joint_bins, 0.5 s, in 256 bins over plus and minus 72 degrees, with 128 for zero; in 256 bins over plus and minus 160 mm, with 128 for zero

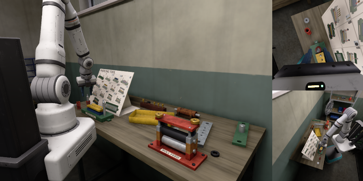R joints -5 14 136 45 17 -77, 468 80 124, 27 23 -94, 65 -76 0, 39. Torso joints 540. Base. Camera -494 -453 402, 95 20 -25, 20 -98 -5

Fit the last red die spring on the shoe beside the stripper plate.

119 128 110 90 153 148 90 128 128 128 128
